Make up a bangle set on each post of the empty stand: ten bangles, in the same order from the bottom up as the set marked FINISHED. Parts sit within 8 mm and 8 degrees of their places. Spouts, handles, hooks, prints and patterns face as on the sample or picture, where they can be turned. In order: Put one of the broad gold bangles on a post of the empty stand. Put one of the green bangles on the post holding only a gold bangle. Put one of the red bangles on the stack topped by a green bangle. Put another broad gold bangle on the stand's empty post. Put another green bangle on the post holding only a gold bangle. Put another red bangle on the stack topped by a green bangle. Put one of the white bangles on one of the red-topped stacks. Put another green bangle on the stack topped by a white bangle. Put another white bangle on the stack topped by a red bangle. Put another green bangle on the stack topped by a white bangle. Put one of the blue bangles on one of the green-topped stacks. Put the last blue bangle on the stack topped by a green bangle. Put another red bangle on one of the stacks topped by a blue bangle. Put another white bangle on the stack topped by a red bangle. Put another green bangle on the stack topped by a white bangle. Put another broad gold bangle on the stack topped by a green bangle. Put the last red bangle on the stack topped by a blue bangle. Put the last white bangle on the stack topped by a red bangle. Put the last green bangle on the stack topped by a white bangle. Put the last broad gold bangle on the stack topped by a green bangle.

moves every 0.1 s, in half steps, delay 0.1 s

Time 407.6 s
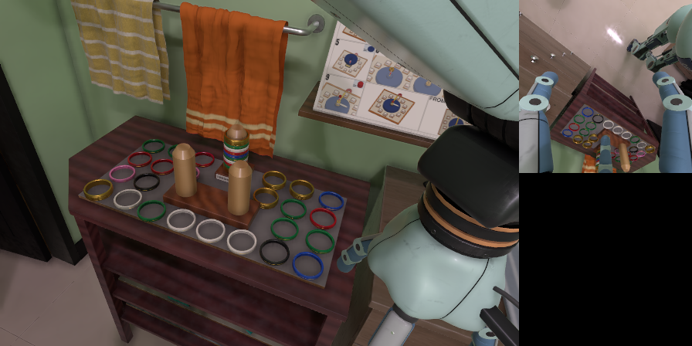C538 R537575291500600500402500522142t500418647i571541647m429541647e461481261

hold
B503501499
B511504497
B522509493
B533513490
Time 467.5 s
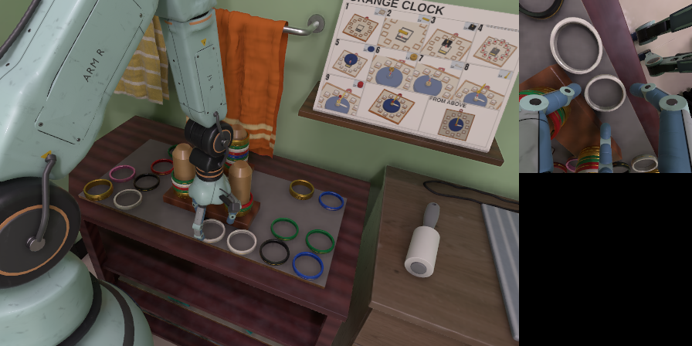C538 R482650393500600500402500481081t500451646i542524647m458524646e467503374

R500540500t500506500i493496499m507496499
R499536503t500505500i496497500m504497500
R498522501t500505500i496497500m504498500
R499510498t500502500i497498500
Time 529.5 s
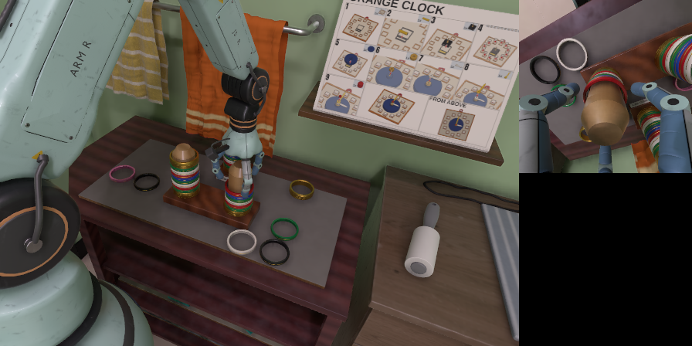C538 R498626410500600500473500596085t500450647i544525647m456525647e464495364

R508434448498492501500
R512456417498492501500
R513494407500490500500
R513536414500490500500t500501500i499500500m501500500
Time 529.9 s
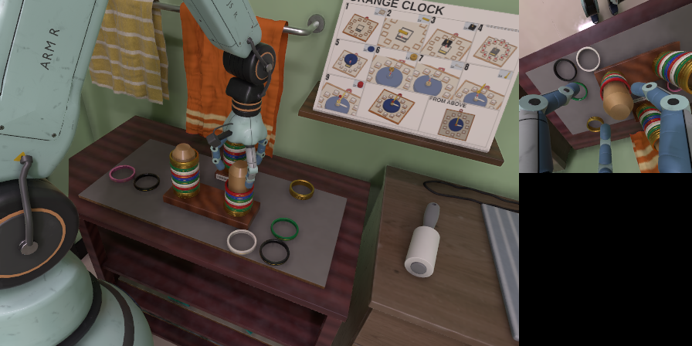C538 R500614400500600500468500595085t500450647i544525647m456525647e460488354

R510574440498490501500t500505500i494497500m506497500
R505598466497490499500t500501500i499500500m501500500
R503610486499490498500
R501608494500492500500t500499500m499501500
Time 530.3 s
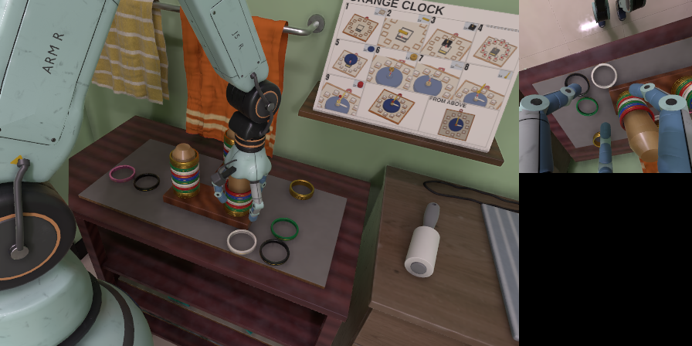C538 R502628386500600500461500592078t500452647i541523647m459524647e466491356

R499590498500494500500m499500500
R500566500
R500538500501498497500
R500518500
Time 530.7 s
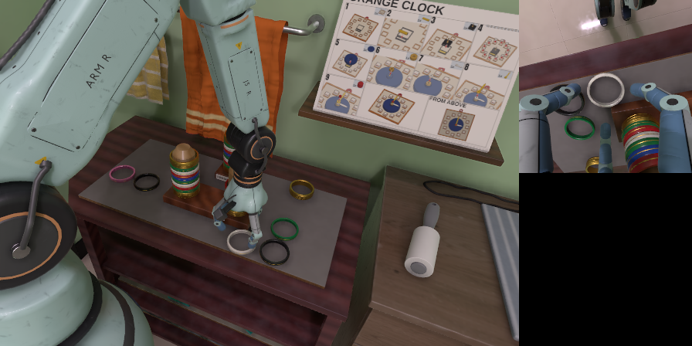C538 R502648385500600500456500590081t500451647i542524647m458524647e478504367

R498504501500500500500
hold
R500500500
hold
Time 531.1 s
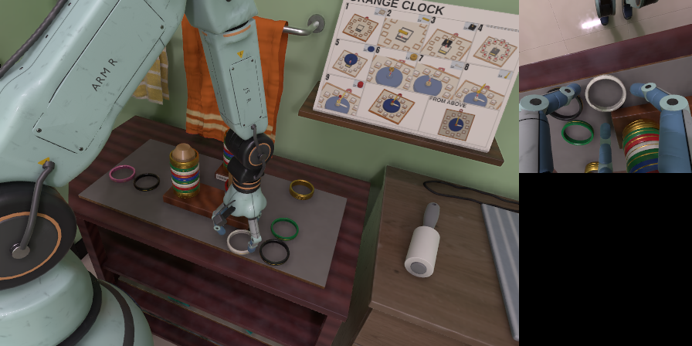C538 R502650385500600500456500590081t500451647i542524647m458524647e478505367

R500504500i499500500m501500500
R500522500t500504500i495497500m505497500
R500540500t500505500i496498500m504498500
R500536500t500505500i496497500m504498500
R500522500t500505500i496498500m504498500
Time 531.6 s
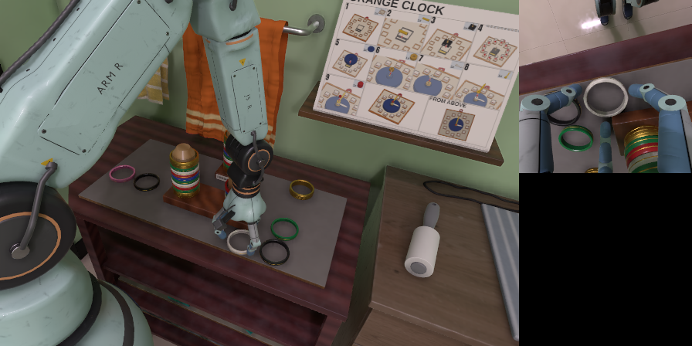C538 R502654385500600500456500590075t500454647i539523647m461522647e481508369

R500510500i495497499m505497499
R499504498t500506499i491495499m509495499
R499482498t500508498i487493497m513493497
R499452498i488493498
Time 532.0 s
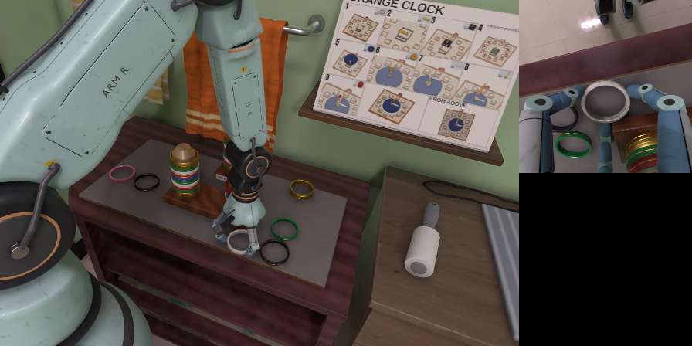C538 R502656385500600500456500590069t500458647i537521646m463521646e481509370

R494418499i489494498m511494498
R490398499
R490388504
R489388509
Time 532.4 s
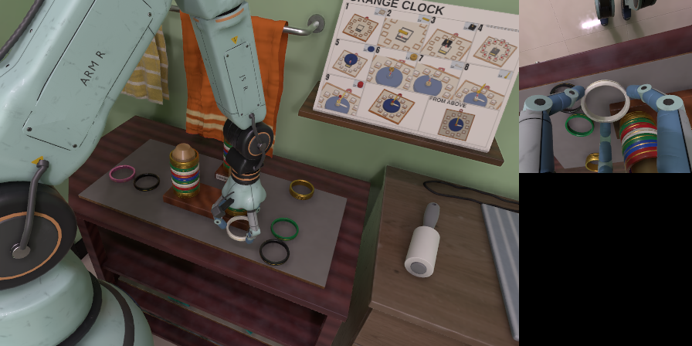C538 R501638385500600500456500590068t500458646i537521646m463521646e469494359

R488392522
R486400539
R489420563
R493444584
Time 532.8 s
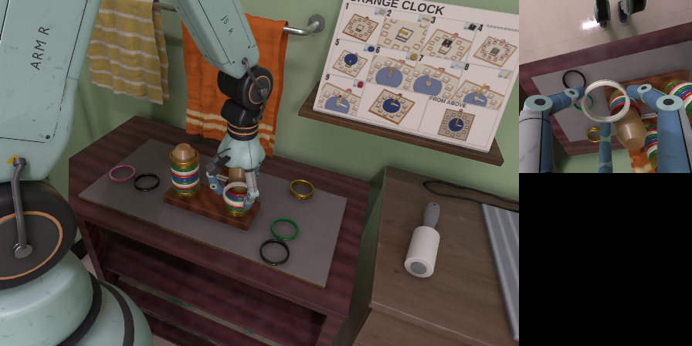C538 R498617390500600500456500590068t500458646i537521646m463521646e459487351

R500478587
R505502577
R506508548
R504506521
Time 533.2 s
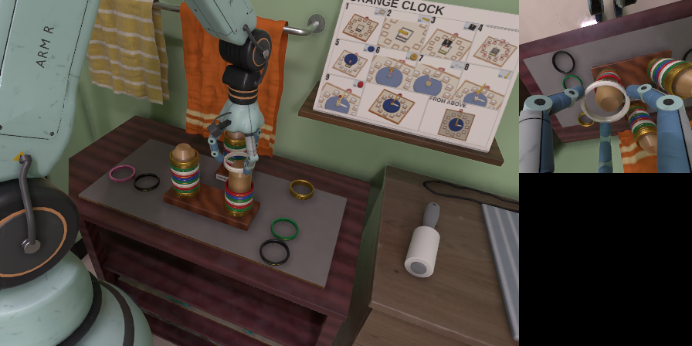C538 R498611409500600499456501590068t500458646i537521646m463521646e459490358

hold
hold
hold
R502510499
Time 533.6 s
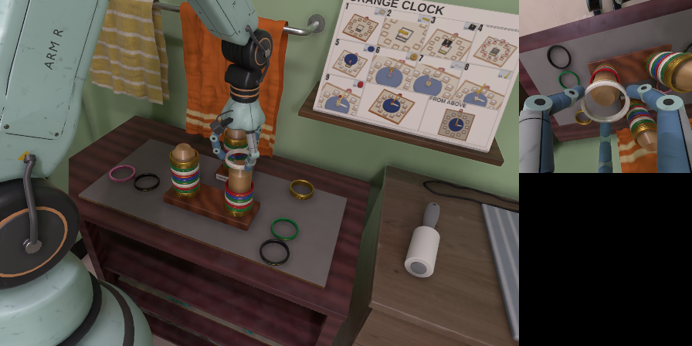C538 R498611410500600500456500590068t500458646i537521646m463521646e459490358

R502524499
R502542499
R500556500
R500558500
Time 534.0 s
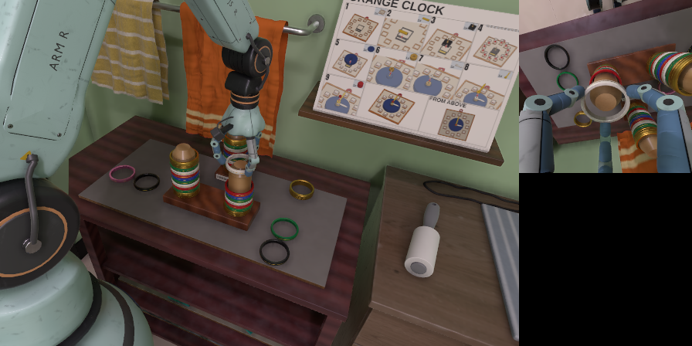C538 R499616410500600500456500590068t500458646i537521646m463521646e461492361

R500552500
R500538500
R500524500t500505499i492496498m509496498
R500514500t500502500i497499500m503499500
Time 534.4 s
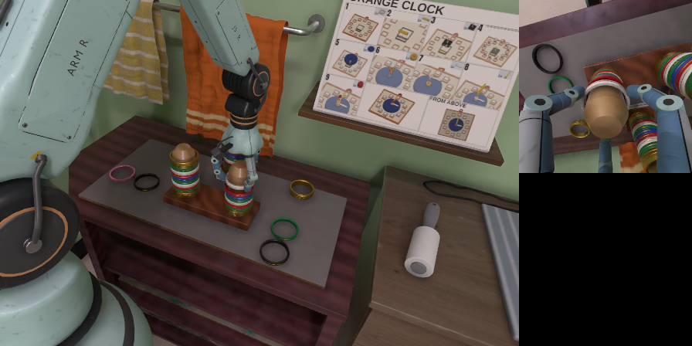C538 R499628410500600500456500590068t500458646i537521646m463521646e466497367

Rt500499500i501501500m499501500
R500502500t500497500i503502500m497501500
Rt500495500i504502500m496502500
Rt500493500i506503500m494503500
